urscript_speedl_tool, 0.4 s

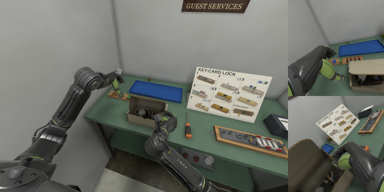R 116 475 396, -15 36 92, 99 0 16, 1, tips 15 37 124, 24 55 125, 7 53 125, -10 43 56, -22 42 51. L -119 349 467, 33 91 25, 8 24 -97, 80, tips 15 1 124, 21 -94 125, 4 -94 125, -12 -95 122, -28 -93 108. Base. Head 18 41. Camera 1453, 0 66 75, 100 0 0

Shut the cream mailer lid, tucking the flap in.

speedl(in_tool([0.000, 0.000, 0.000, 0.00, 0.00, 0.00]), a=5) # right
rq_move(255) # right
set_thumb([0.000, 0.000, 0.000]) # right
set_index([0.000, 0.000, 0.000]) # right
set_middle([0.000, 0.000, 0.000]) # right
set_ring([0.000, 0.000, 0.000]) # right
set_little([0.000, 0.000, 0.000]) # right
speedl(in_tool([0.205, -0.004, -0.012, -0.15, -0.22, 0.59]), a=5) # left
rq_move(44) # left
set_thumb([0.000, 0.000, 0.000]) # left
set_index([0.000, 0.000, 0.000]) # left
set_middle([0.000, 0.000, 0.000]) # left
set_ring([0.000, 0.000, 0.000]) # left
set_little([0.000, 0.000, 0.000]) # left
set_base([0.000, 0.000, 0.000])
set_head([0.00, 0.00])
